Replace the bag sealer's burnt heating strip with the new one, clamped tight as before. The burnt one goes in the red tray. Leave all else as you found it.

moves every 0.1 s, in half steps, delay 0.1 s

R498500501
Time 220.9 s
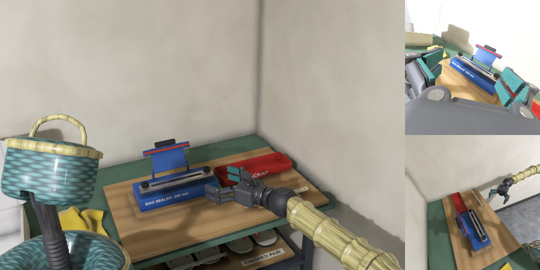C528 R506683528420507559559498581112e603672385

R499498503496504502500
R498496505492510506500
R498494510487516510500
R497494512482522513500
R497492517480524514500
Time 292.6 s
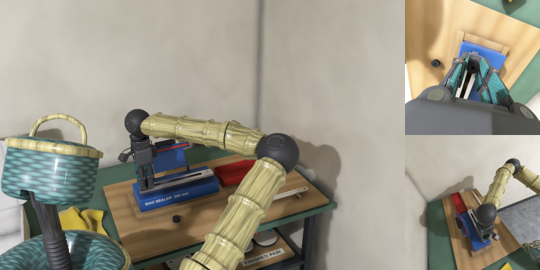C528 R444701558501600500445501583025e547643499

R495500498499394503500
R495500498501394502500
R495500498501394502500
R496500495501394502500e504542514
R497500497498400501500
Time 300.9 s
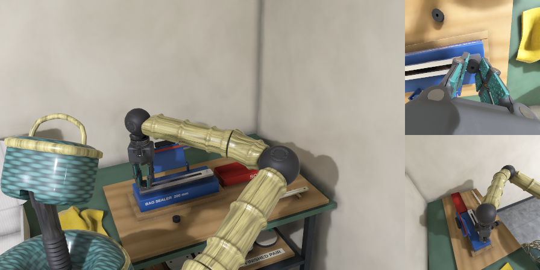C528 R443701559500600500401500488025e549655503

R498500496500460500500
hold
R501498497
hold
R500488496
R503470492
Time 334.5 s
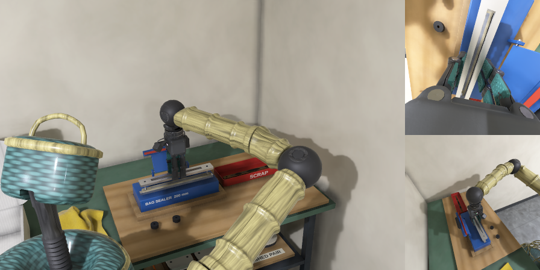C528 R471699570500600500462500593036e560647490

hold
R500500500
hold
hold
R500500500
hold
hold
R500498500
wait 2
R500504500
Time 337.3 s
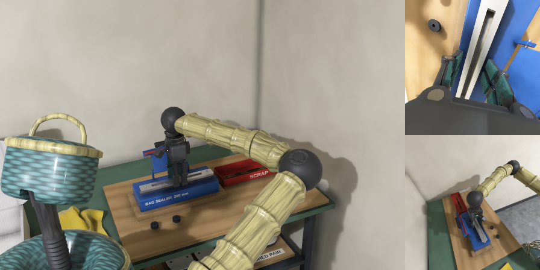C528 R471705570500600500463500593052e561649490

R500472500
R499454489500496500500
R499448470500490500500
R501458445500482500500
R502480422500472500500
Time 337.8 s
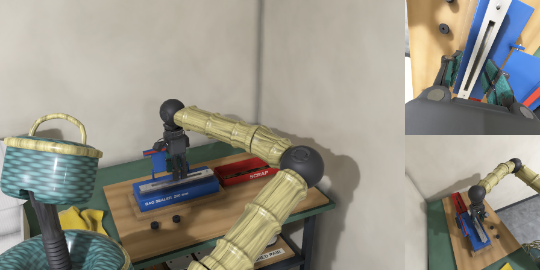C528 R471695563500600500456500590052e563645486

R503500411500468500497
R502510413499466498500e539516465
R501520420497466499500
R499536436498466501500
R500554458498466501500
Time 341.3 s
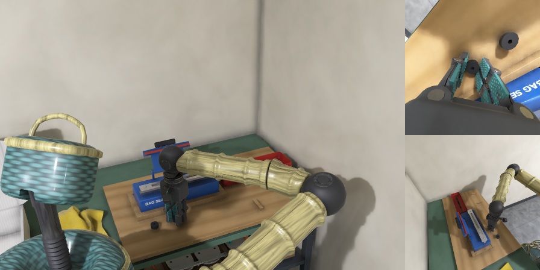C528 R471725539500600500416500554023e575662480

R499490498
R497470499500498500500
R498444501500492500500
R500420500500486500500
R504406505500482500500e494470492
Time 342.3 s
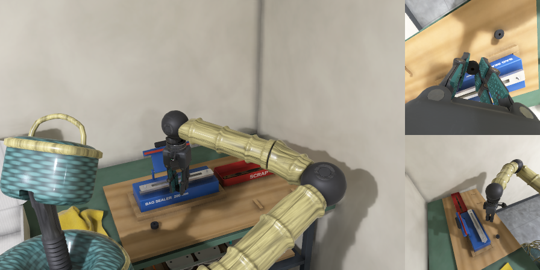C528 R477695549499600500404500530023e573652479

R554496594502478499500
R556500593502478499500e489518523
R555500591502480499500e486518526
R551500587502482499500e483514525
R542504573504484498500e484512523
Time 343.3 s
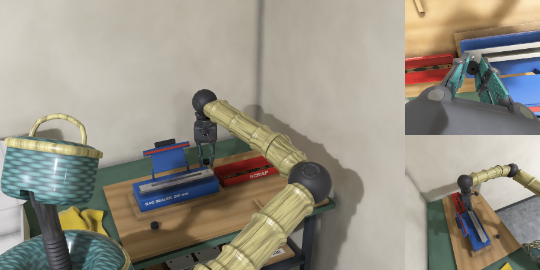C528 R498696583500600500400500502023e567658488

hold
R499502498
R498506496
R499508494
R499508494
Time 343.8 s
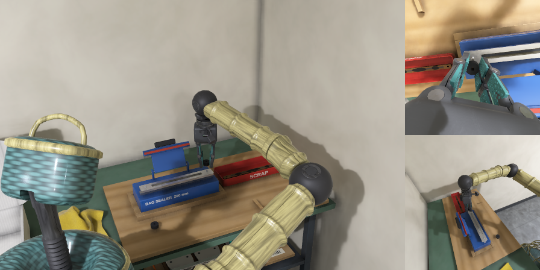C528 R498697582500600500400500502023e568659487

R501508493
R501508493
R500510496
R498510496
R499510498
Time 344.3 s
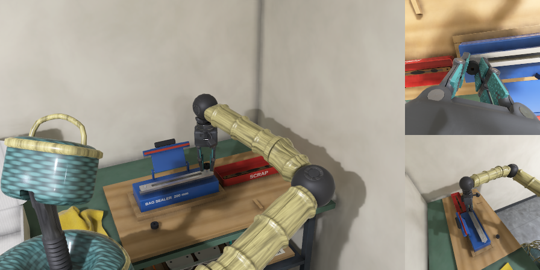C528 R498700581500600500400500503023e569660486

R499508498
R499510498
R500500500
hold
hold
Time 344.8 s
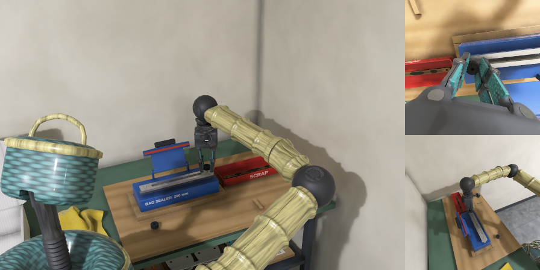C528 R498700581500600500400500503023e569660486

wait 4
R497502499
R497504499
hold
R500506500
hold
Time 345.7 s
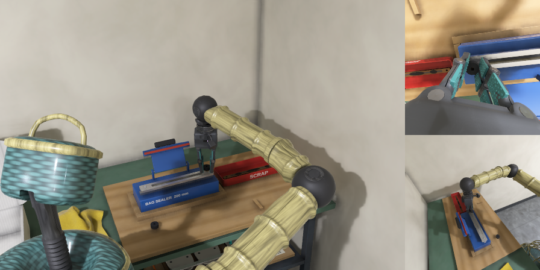C528 R498701580500600500400500503023e570660486

hold
R498500501
R498502501
R498506501
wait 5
R499506503
R501506502
R500506500
R499506498
R497506499
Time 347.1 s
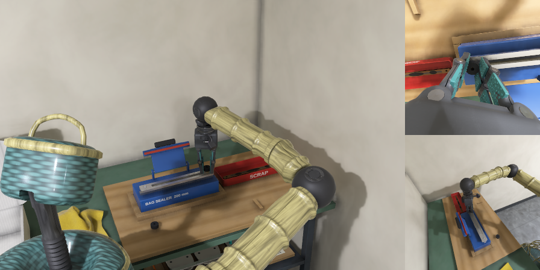C528 R498701580500600500400500503023e570660486

R497504499
R496504500
hold
R496506502
R495506503
hold
R497504503
R498504505
R500506504
hold
R500506500
R501506497
R501506497500502500500
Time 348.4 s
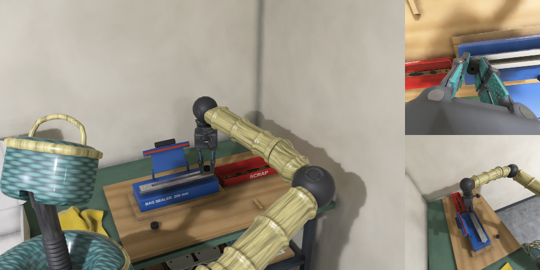C528 R498701580500600500400500503023e570660486

R500506496
hold
R501504497
R500500500500500500500
hold
hold
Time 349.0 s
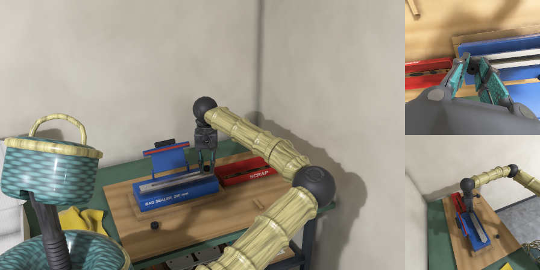C528 R498701580500600500400500503023e570660486

hold
hold
R502500499500542500500
R500498500500586500500
R500498500500602500500
R500498500498602501500e497482495
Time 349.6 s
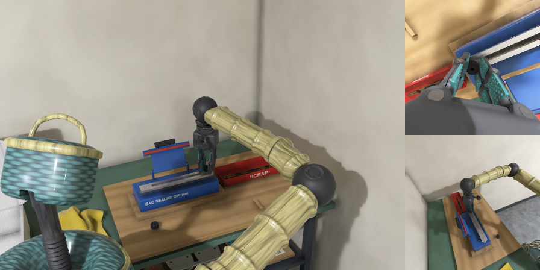C528 R498701580500600501414500551023e569657485

R502498499498602501500
R502498499500602500500
R500498500500602500500e497484495
R500498500500602500500
R500498500500602500500
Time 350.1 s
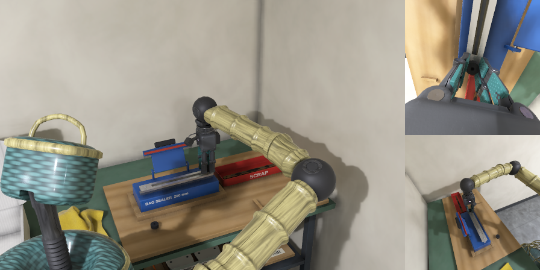C528 R498701580500600500493500600023e568652484

R500498500500602500500
R500498500501602502500
R500498500499604503500
R499498498498604501500e495480494
R499498498498606501500
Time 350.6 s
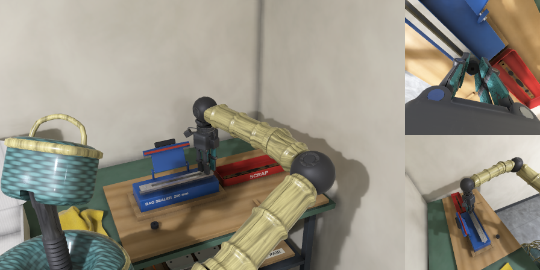C528 R498701580500600501578499563023e567645482

R499498498498608501500
R499498498498606501500
R499498498498606501500e490474493
R499498498498606501500
R497498499499606503500
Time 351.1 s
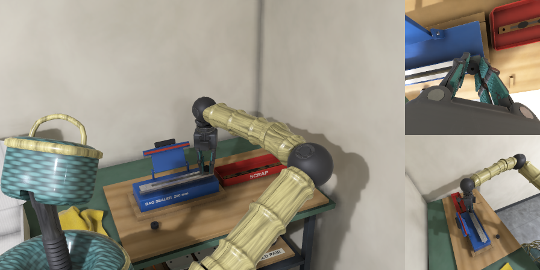C528 R498701580501600501595500467023e564638480

R497498499499606503500
R497498499499606503500e486472493
R497498499501606502500
R497498499500606500500
R498496501501606502500
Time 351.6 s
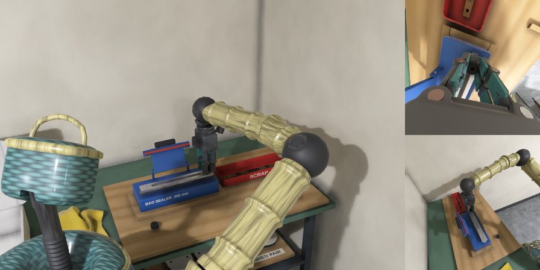C528 R498701580501600500524500403023e559629478

R498496501501608502500e481468493
R498496501500606500500
R498496501501596502500
R498496501501558502500
R498496501500520500500
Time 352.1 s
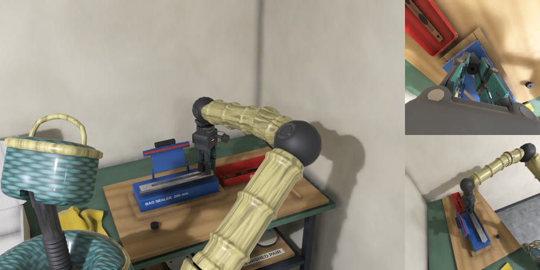C528 R498701580500600501443501418023e554620477

hold
hold
R498500501500500500500
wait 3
R498500501500500500513
hold
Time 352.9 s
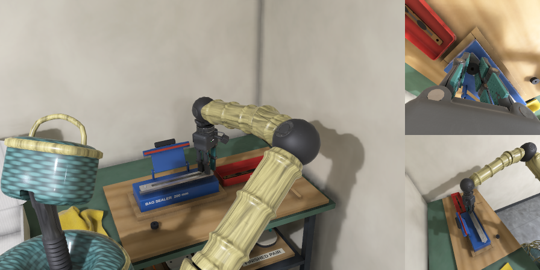C528 R498701580501600501441501419023e553620477

hold
hold
R499498498500494500500
R499498498500460500500
R498498501500422500500
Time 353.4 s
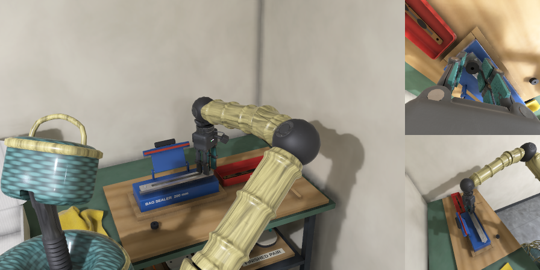C528 R498701580501600501451501413036e554621477

R499500503500404500500
R500500500500398500500
R500498500500394500500
R500500500500392500500
R500502500500392500500e522542510
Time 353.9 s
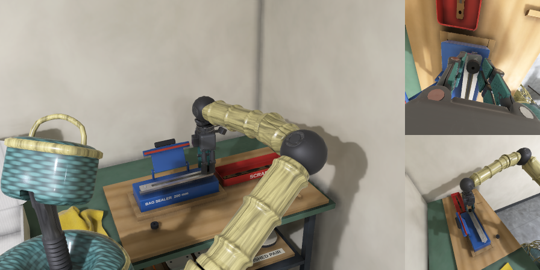C528 R498701581500600500544500410036e560631479

R500500500502392499500
R499500498502392499500
R497500499502394499500
R500500500499396498500
R500500500499396498500
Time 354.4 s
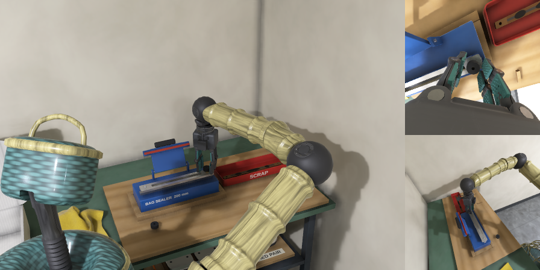C528 R498701580500600501599500489036e564639481

R500500500500398500500e512532508
R500500500500398500500
R500502500500396500500
R498500501502396499500
R497500499502396499500
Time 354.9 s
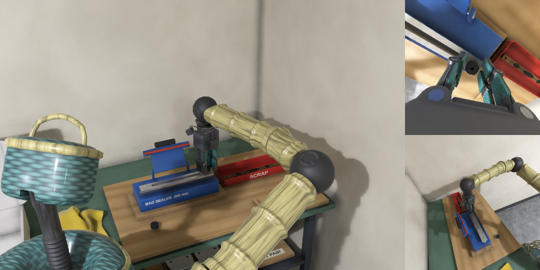C528 R498701581500600501565500576036e567647483

R499500498500398500500e508528507
R500502500500398500500
R500500500500396500500
R500498500501396497500
R500498500502396499500
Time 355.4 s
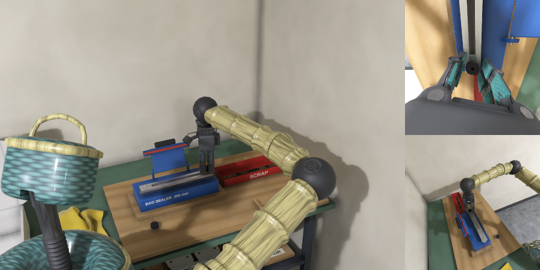C528 R498701581500600501474500597036e568653484

R497502499500398500500e505526506
R500502500499398498500
R498500501502398499500
R497498499502396499500
R499500498500396500500
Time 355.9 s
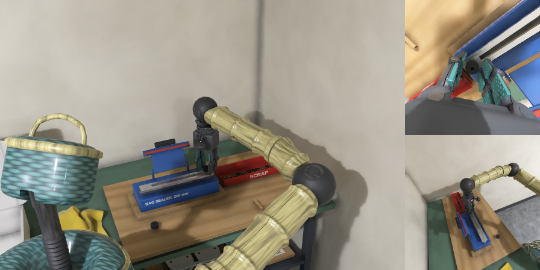C528 R498701580500600501406500533036e570658485

R500500500499420498500e501520506
R499500503500462500500
R500500500500492500500
hold
hold
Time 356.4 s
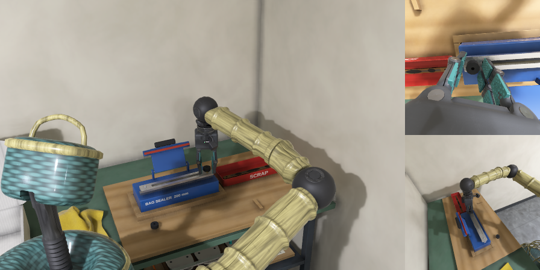C528 R498701580500600500400500498036e570661486

hold
R498500501500500500481
hold
hold
hold
R500498500500506500500
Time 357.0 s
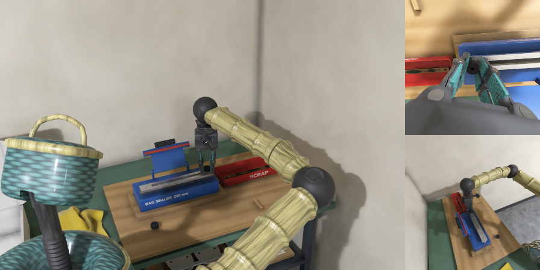C528 R498701581500600500400500498023e570661486

R500498500500542500500
R500498500500580500490
R500498500500598500500
R499498498500602500500
R497498499500602500500e498484496
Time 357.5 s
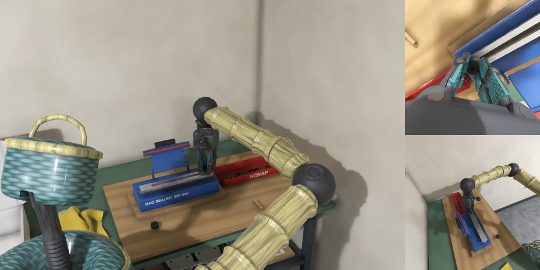C528 R498701581500600501421500562023e569657485

R498498501498602501500
R498498501499602503500
R498498501500600500500
R498498501500602500500
R498498501501604502500
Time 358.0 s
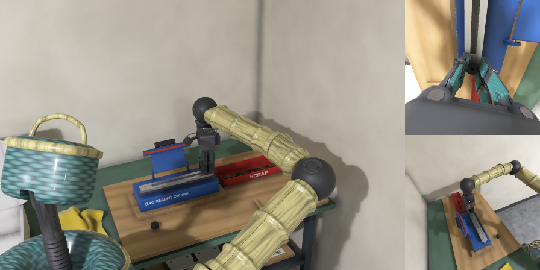C528 R498701580500600500505499600023e568651484

R498498501499606503500e496484495
R498498501499606503500
R498498501501606502500
R498496501500608500500
R498496501498606501500
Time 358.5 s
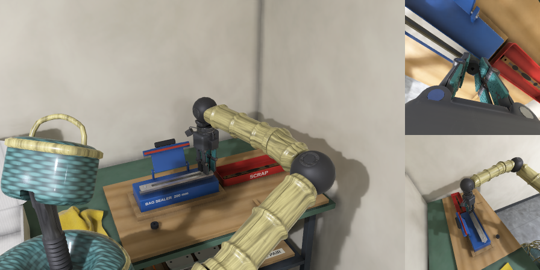C528 R498702580501600500587499550023e566644482

R496496502501606502500e491478495
R496496502501608502500
R496496502501606502500
R496496502501606502500
R496496502501608502500
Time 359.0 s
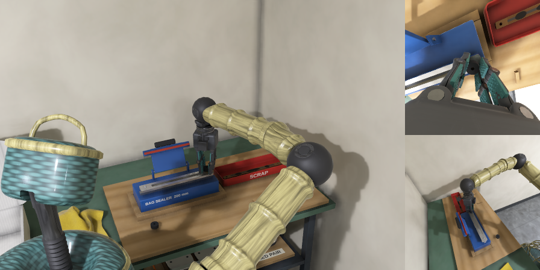C528 R498702580501600500588499453022e563637480

R496496502501606502500
R496496502501606502500e486472493
R496496502501606502500
R496496502501606502500
R496496502501606502500
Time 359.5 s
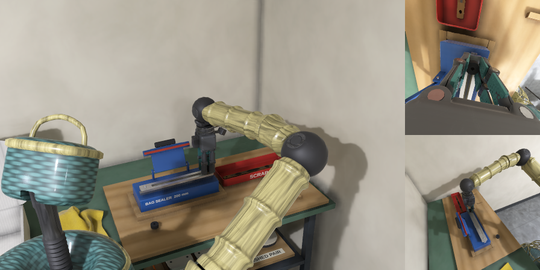C528 R498702580501600500508500400022e558628478

R496496502501586502500
R496496502501544502500
hold
hold
R498500501500500500500
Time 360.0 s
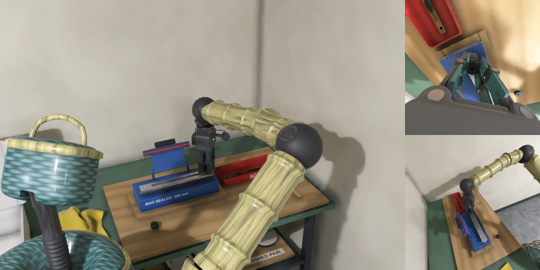C528 R498702580501600500469500405022e555624478

hold
hold
hold
R500500500500500500500
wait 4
R498500501500500500513
hold
hold
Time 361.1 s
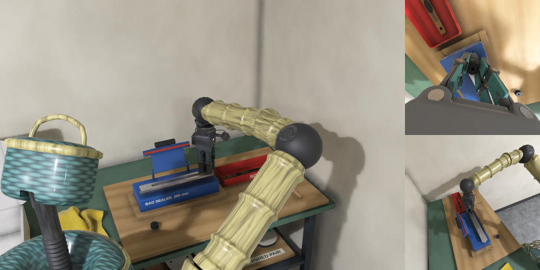C528 R498702580501600500468500405032e555624478

hold
R500498500501476502500
R498496501503436501500
R500498500502410499500
R499500498499398498500
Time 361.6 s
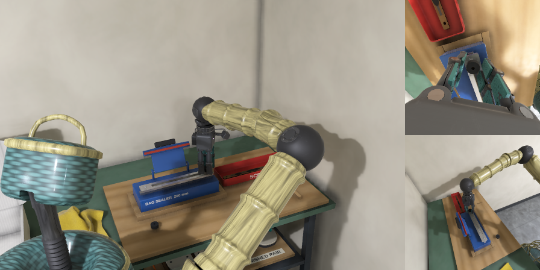C528 R498701581500600501499501400036e558627478

R498500501499394498500
R500500500500394500500
R500500500500394500500e521538508
R499500498500394500500
R498502501502394499500
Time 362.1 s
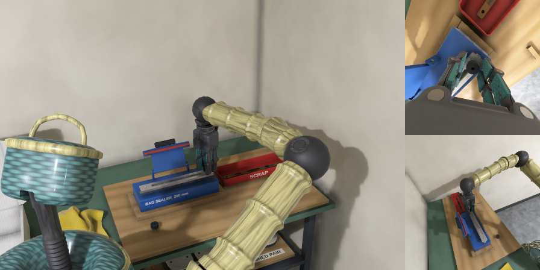C528 R498701581500600500583500444036e563637480

R500500500502394499500
R500500500500394500500
R500500500500394500500
R500500500500392500500e510534508
R499498498502394499500
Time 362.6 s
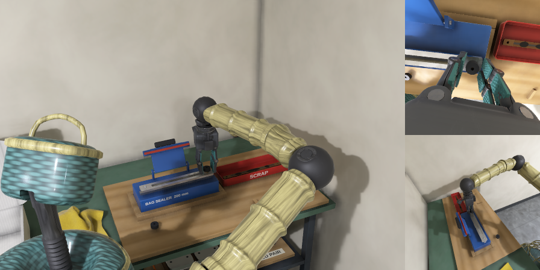C528 R498701581500600500592500540036e566644482

R500500500502396499500
R498500501499400498500
R498502501499400498500
R498502501500398500500
R501500497500398500500e509528505
